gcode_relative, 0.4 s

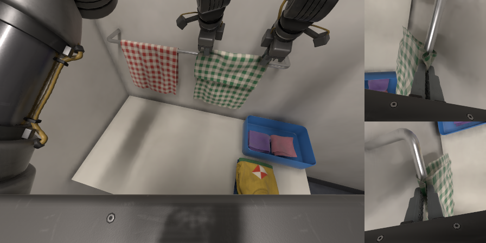R 579 -297 480, 41 -12 -90, -87 24 -43, 9. L 637 -95 481, 41 -11 -90, 87 -24 43, 4. Base. Head 0 56. Camera 121 0 758, 56 0 -83, 0 -100 0

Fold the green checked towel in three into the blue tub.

T1 G91 G1 X-0.5 Y-0.1 Z0.6 A0.0 B0.0 C0.0 S5.1
T2 G91 G1 X-0.1 Y-0.1 Z1.3 A0.0 B0.0 C0.0 S5.0
